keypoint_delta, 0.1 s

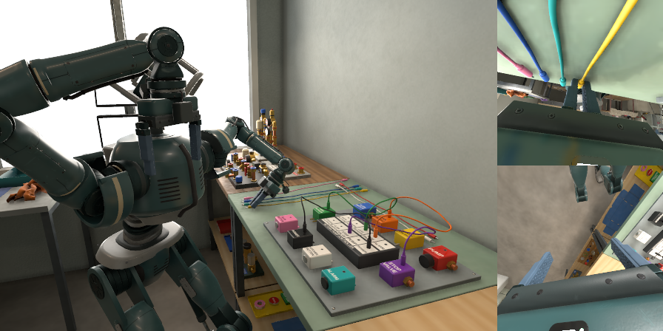R -149 152 591, 0 100 0, 55 0 83, 110. L 5 503 1200, -68 71 -19, 27 0 -96, 10. Base. Camera 519, -1 27 96, 100 3 0

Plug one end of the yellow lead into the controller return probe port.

R500500500 L502498497497500510503500491 B500500500
